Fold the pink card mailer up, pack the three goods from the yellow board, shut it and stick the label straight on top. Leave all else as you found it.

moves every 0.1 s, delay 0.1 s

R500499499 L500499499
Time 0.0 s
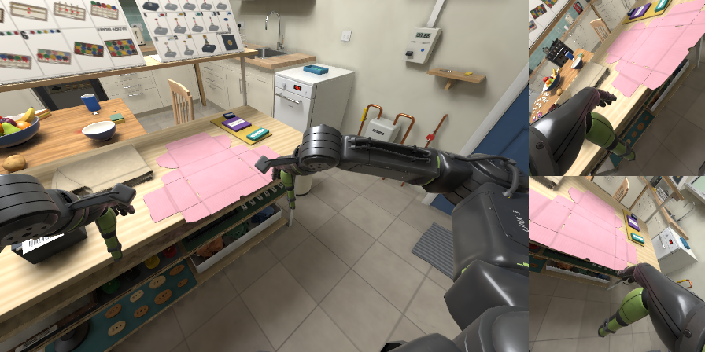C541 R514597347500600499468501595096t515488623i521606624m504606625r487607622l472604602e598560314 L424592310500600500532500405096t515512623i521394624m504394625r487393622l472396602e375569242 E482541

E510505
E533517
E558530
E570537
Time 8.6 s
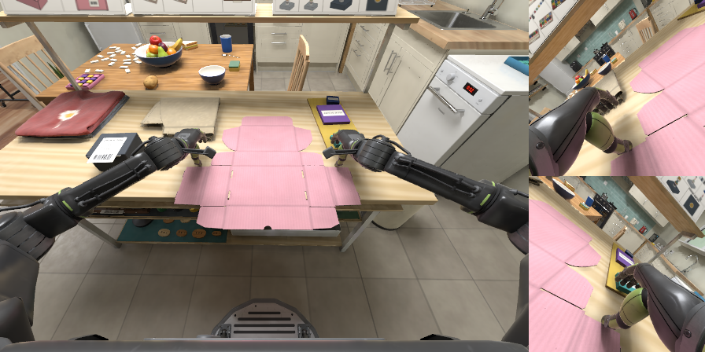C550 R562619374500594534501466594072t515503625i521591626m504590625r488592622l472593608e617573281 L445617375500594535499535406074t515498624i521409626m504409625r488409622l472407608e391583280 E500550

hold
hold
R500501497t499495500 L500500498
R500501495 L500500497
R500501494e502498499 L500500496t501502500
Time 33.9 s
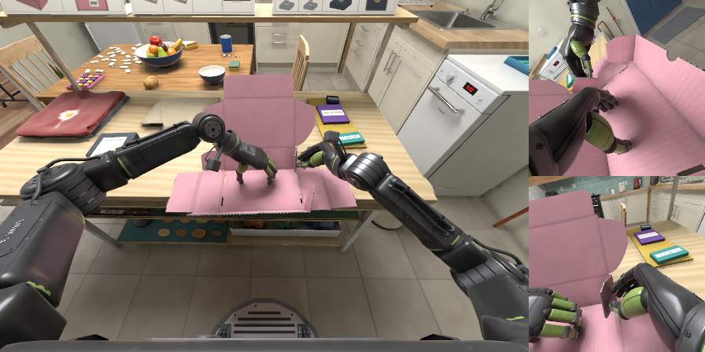C550 R526611356435570529541500591012t514532625i521560626m504559626r488560622l472562609e600605273 L493620346501600501400501495073t515497624i521409625m504409625r488408622l473409609e410574301 E500550

R477509504t501502499i500499499
R492506503500499500500
R516500496500495499500
R525496492500495499500
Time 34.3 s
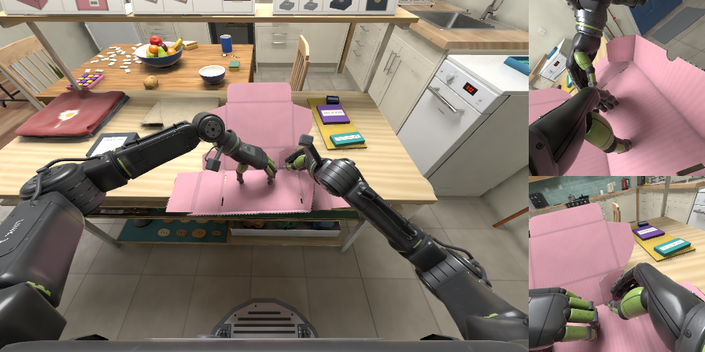C550 R521613356437570532545500589010t515534624i521558625m504559626r488560622l472562609e598607273 L493620346501600501400501495072t515496625i521409625m504409626r488408622l473409609e411574301 E500550

R515497494500497500500 Lm499501500
Ri501501500 Lt502495501
Ri500501500
hold
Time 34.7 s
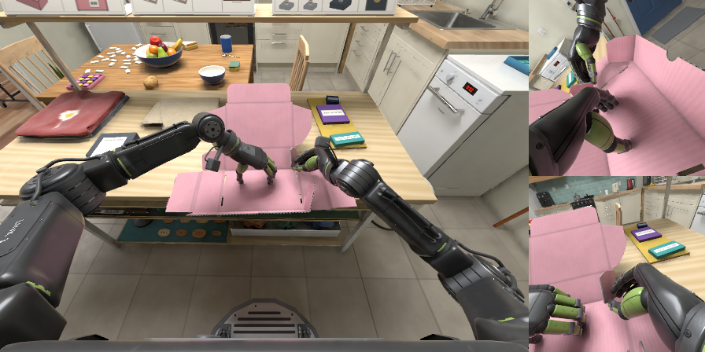C550 R526612354436571530541500591010t515534624i521559625m504559626r488560622l472562609e602605271 L493620346501600501400501495073t515497625i521409625m504409625r488408622l473409609e410574301 E500550

R504499499500499500500i500500501 Lt503495500
R518497494500496500500e523485490
R532495490500493500500
R537493488500492500500
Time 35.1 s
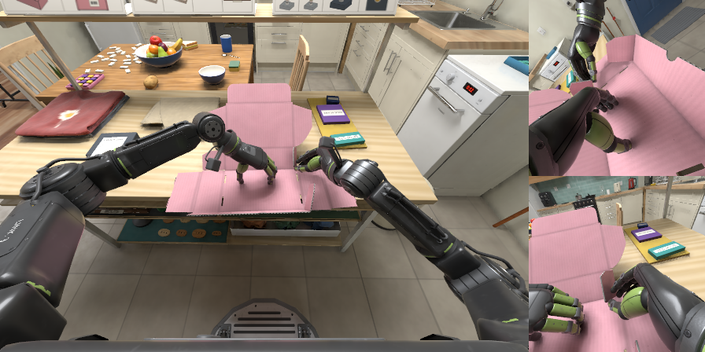C550 R531612352435571527538499593010t515534624i521560626m504559626r488560622l472562609e611599266 L493620346501600501400501496073t515497624i521409625m504409625r488408622l473409609e411574301 E500550

R532494488500492500500 Lm500501500
R518496493
hold
hold
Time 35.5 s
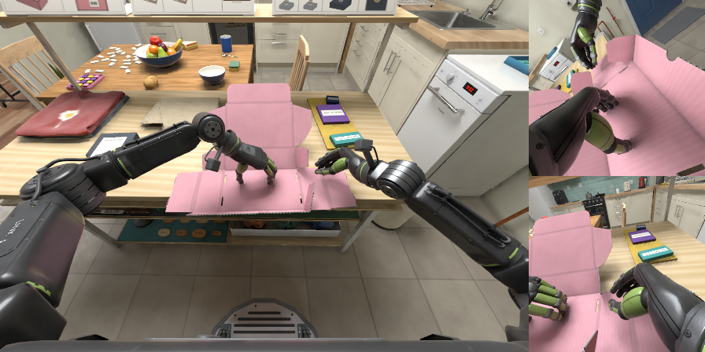C550 R542610348432570521530500595010t515534624i521559626m504559626r488560622l472562609e619592260 L493620346501600501400501495073t515497624i521409625m504410625r488408622l473409609e410574301 E500550

hold
Re496507499
Re489518496 Lm500500501
Re483526494
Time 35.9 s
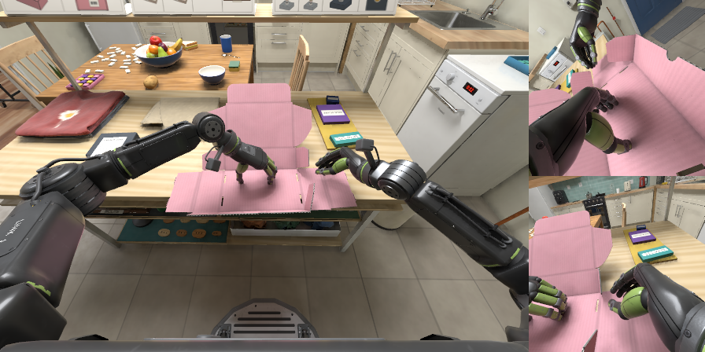C550 R542610349432570522530500595010t515534624i521559626m504559626r488560622l472562609e617595260 L493620346501600501400501495073t515497624i521409625m504409625r488408622l473409609e410574301 E500550

Re479528494
Re476528495 Lt503495501
Re474528495
R500500500e471528496
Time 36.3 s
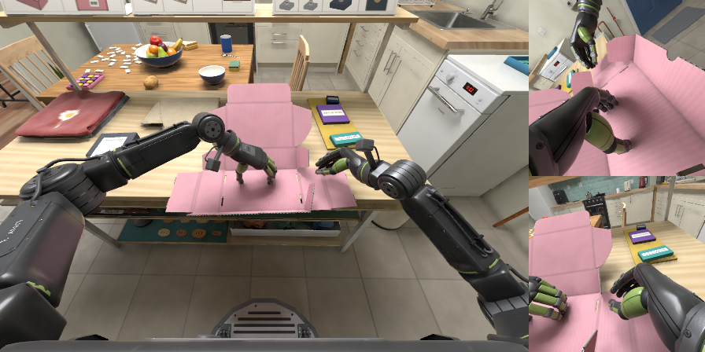C550 R542610349432570521530500595010t515534624i521559626m504559626r488560622l472562609e607607257 L493620346501600501400501495073t515497624i521409625m504409625r488408622l473409609e410574301 E500550

Re469526497
R500500499500499499500t500497501i500504500m500504500r500503500l500503500e469523497
R505498486505492495500t500485500i500516499m500514499r500513500l500514500e492510485
R512495470511483491500t500485500m500514499r500513500l499514500e523492468
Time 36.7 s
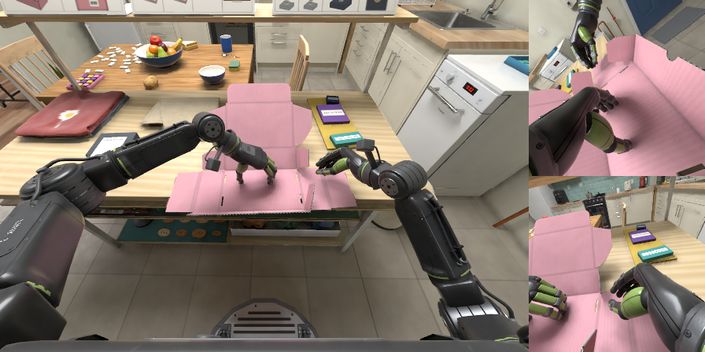C550 R542610348432571521528498596014t515532624i521562626m504562626r488562622l472564609e598616253 L493620346501600501400501495073t515497624i521409625m504409625r488408622l473409609e411574301 E500550

R517493461515478489500i500510500m500511500r500511500l500511500
R517493459515476488500
R516493458515475488500 Lm499500500
R516494459516475488500e530467458
